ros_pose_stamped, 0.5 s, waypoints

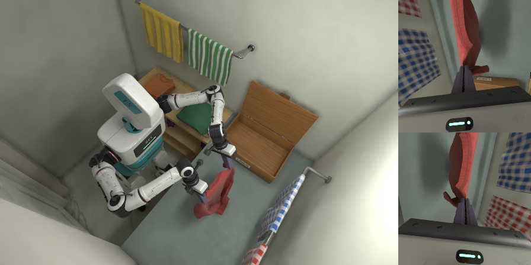R 565 -73 1160, 45 -1 -89, 89 -2 45, 2. L 567 152 1160, 46 -1 -89, -89 3 -46, 2. Base. Camera 682 -361 2303, -27 44 -86, 80 59 5
right_pose: {position: {x: 0.5649, y: -0.0731, z: 1.1602}, orientation: {x: 0.696, y: 0.680, z: 0.162, w: 0.166}}
right_gripper: {position: 0.0024}
left_pose: {position: {x: 0.5674, y: 0.1516, z: 1.1603}, orientation: {x: -0.676, y: 0.698, z: -0.166, w: 0.166}}
left_gripper: {position: 0.0024}
base: {forward: 0.0000, left: 0.0000, turn_left: 0.000}

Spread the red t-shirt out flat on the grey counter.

right_pose: {position: {x: 0.6277, y: -0.0885, z: 1.2555}, orientation: {x: 0.673, y: 0.667, z: 0.225, w: 0.228}}
right_gripper: {position: 0.0000}
left_pose: {position: {x: 0.6263, y: 0.1374, z: 1.2553}, orientation: {x: -0.665, y: 0.673, z: -0.228, w: 0.230}}
left_gripper: {position: 0.0000}
